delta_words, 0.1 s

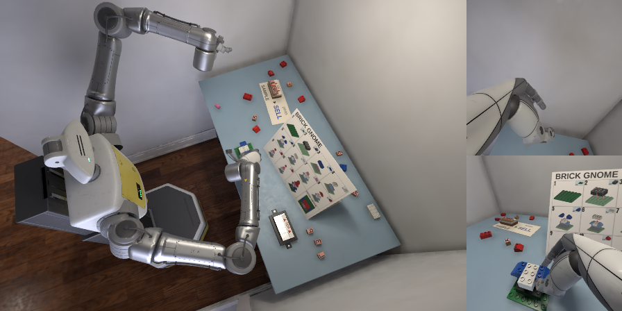R 16 1119 509, -21 82 53, 94 1 35, 14, tips 15 30 134, 16 72 135, 7 49 68, -11 46 61. L -75 795 891, 63 61 49, 61 1 -79, 26, tips 14 -22 134, 16 -80 136, 7 -47 80, -11 -44 71. Base. Camera 1959, -5 91 41, 100 5 0

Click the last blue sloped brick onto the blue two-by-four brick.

R down 3 close 14t500522493i503478493m500499501r500499500 L right 0 close 1t500500500i500500500m500500500r500500499 B500500500
